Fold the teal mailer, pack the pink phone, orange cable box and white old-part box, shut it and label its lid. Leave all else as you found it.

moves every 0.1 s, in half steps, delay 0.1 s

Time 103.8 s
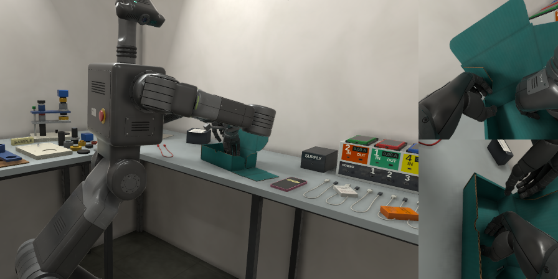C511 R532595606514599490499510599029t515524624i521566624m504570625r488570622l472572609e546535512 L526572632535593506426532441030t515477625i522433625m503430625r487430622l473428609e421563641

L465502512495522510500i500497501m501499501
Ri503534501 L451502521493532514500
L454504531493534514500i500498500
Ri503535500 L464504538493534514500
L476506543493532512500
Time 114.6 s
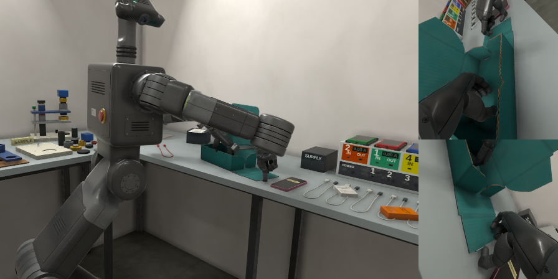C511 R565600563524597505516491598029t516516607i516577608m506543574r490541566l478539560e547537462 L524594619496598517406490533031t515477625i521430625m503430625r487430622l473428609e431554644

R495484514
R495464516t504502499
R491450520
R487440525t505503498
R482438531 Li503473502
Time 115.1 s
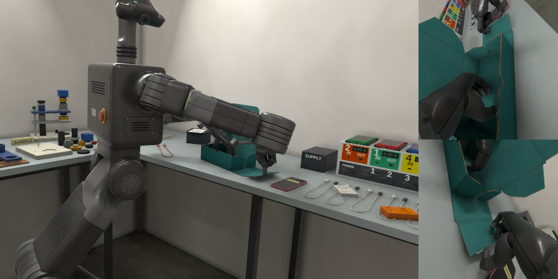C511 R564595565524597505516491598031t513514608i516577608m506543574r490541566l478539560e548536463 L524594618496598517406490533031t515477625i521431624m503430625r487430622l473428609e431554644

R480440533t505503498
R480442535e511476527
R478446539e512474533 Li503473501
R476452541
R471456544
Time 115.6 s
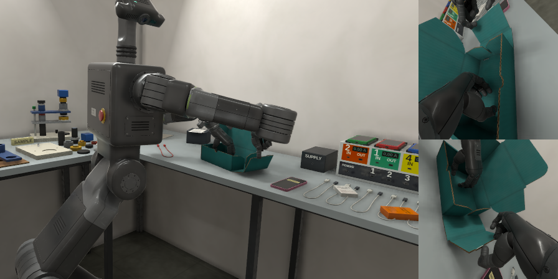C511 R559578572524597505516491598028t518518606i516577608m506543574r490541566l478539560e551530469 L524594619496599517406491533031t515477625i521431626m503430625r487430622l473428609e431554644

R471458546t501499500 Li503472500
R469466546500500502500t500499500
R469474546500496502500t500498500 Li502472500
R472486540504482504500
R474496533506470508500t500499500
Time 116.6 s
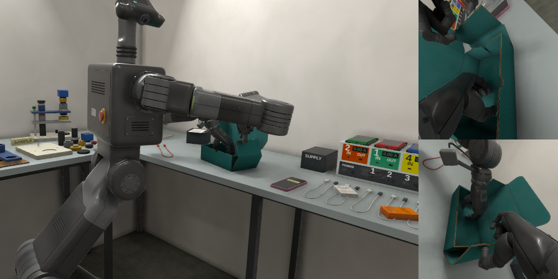C511 R543568592513598515487487598029t516516607i516578608m506543574r490541566l478539560e553528485 L524594619496599517406491533031t515477625i521431625m503430625r487430622l473428609e431554644

R467512552
R476512541500500500500
R491510520
R515500487
R534490460 Li503472500
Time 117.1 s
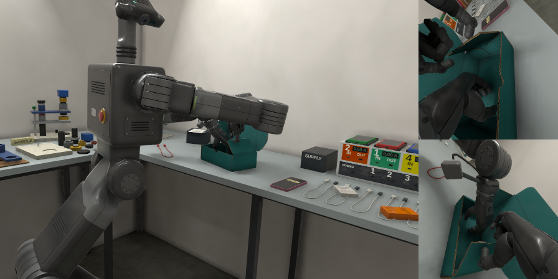C511 R535570602511598516482486597030t516515607i516578608m506543574r490541566l478539560e552529495 L524594619496599517406491533031t515477625i521430625m503430625r487430622l473428609e431554644

R545492444
R547502443t500501500
R547510443
R545514444t500501499 Li503473501
R543524448e495500444
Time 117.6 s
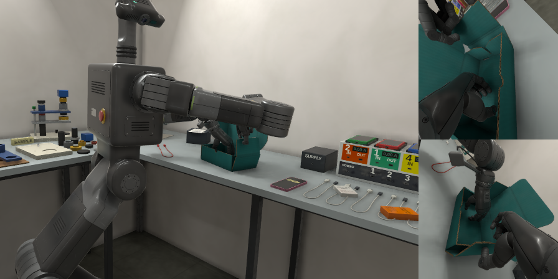C511 R543570590511598517482486597030t516516607i516578608m506543574r490541566l478539560e552529481 L524594619496599517406491533031t515477625i521431625m503430625r487430622l473428609e431554644

R541534452
R541536452498498498500t500499500 Li502473501
R539528452498494496500
R537490456497486488500
R536458458493478480500 Li502474501
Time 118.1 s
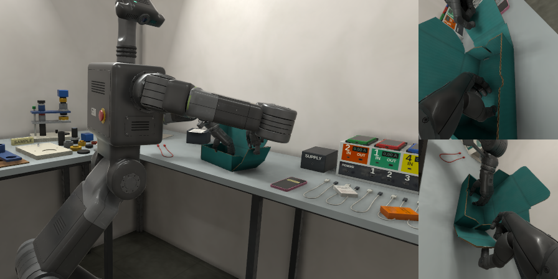C511 R554577575512598516480486597029t516516607i516578608m506543574r490541566l478539560e551530467 L524594619496599517406491533031t515477625i521431625m503430625r487430622l473428609e431554644

R543452456491472475500
R555470451491470475500
R565486446493470476500
R565494446493472476500
R559500453493474478500e495486480
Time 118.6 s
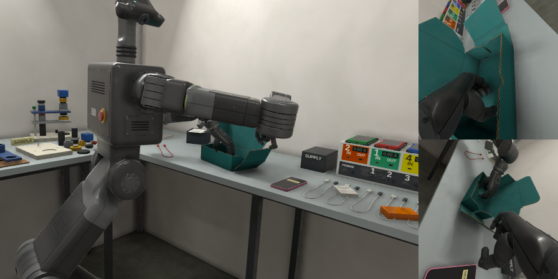C511 R566568562529594516456498590029t516516607i516578608m506543574r490541566l478539560e549525459 L524594619496599517406491533031t515477625i521431625m503430625r487430622l473428609e431554644

R552500463493478482500e497490486 Li503475502
R538500474495486488500
R521502487496492492500
R510502497
hold
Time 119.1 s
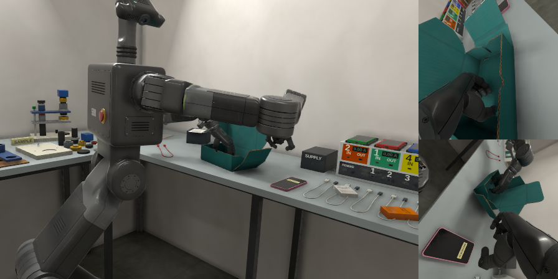C511 R577567553539590517443509582029t516516607i516578608m506543574r490541566l478539560e548524455 L524594619496599517406491533031t515477625i521431625m503430625r487430622l473428609e431554644

Li502474501
Li502473501
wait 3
R504502504 Li503472501
hold
R502502504
Li503472500
hold
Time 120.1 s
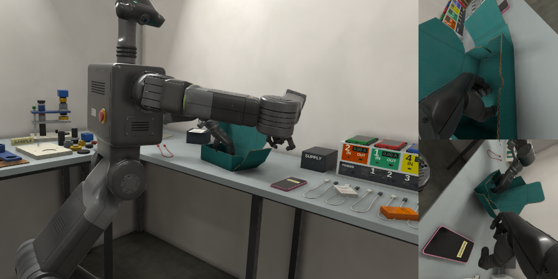C511 R577567553540590517442510581029t516516607i516578608m506543574r490541566l478539560e548524456 L524594619496599517406491533031t515477625i521431625m503430625r487430622l473428609e431554644

Li503472500
Rt500500501i500501502
Rt501496508i500507510m499501511r499500503l501499501 Li503471501
Rt502487515i502517516m498511532r499501525l502497513
Rt499478515i503522514m498540547r496526550l499509537 Li503472501
Rt498478508i504516506m498559537r497555550l494540546
Rt499486502i504506501m500551518r498563528l491566528
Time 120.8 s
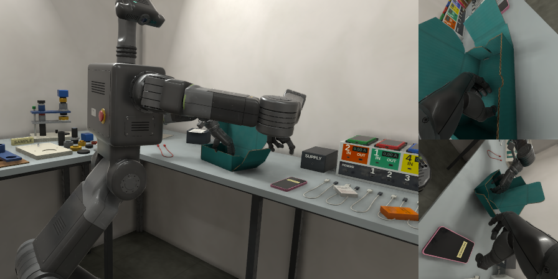C511 R577567553540590517442510581069t517499623i518600625m504565617r488550606l479540587e548524456 L524594619496599517406491533031t515477625i521431625m503430625r487430622l473428609e431554644

Rt499494499i503503499m501524502r501536508
Rt499497499m500510499r501515498l498529493 Li502472501
Rr500507499l501509496
Rm500503500l501504498
R504514502502500502500t500509501i500499500m500494500r500497499l500499501
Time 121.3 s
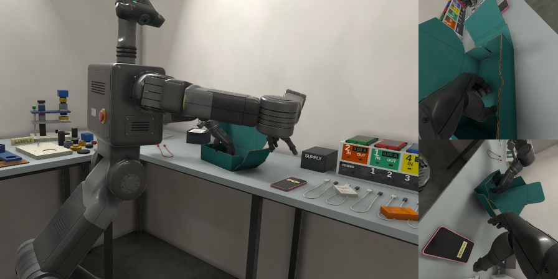C511 R577567553540590517442510581096t515488623i521602625m504606625r487605622l472604602e548524456 L524594619496599517406491533031t515477625i521431625m503430625r487430622l473428609e431554644

R504550504506500504500t500515502i500493500m500488501r500489500l500493504
R499572510508500506500t500516501i500491499m500487500r500489500l500491504
R486552527508500506500t500513500i500493499m500488500r500488500l501491504
R473512545506500504500t500512500i500492499m500488500r500489500l501492503 Li503472500
R467478554506500504500t500513500i500489500m500488500r500489500l500492502e510492529
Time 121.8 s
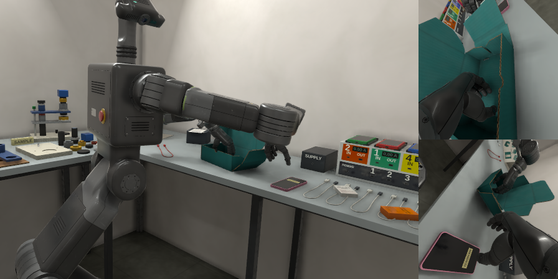C511 R575578556536590522442504581069t515507624i521592625m504590625r487591622l472594607e548529456 L524594618496598517406491533031t515477625i521431625m503430625r487430622l473428609e431554644

R463464558506500504500t500513500i500488500m500488500r500488500l500488502 Li503471500
R461462560506500504500i500488500m500488500r500488500l500486501
R461472560504498504500t500502500i500490500m500495500r500495500l500488500
R458480564504498504500t500501500i500495500m500496500r500495500l500496500
R456488568506500504500i500499500m500499500l500498500 Li502472501
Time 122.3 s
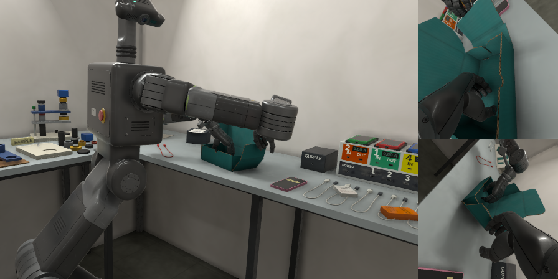C511 R564570571533591526442498581039t515520624i521574625m504574625r487576622l472576609e550527464 L524594619496598517406491533031t515477625i521430625m503430625r487430622l473428609e431554644

R456498568506500504500t501509498i500497499m500496499l500499500 Li502473501
R458508566506500504500t501518496i500491498m500495499e505506548
R460516562506500504500t502519496i500490498m500495499e503508546
R467520554506500504500t499494502i500502501m500503501e502510542
R474528543504500504500
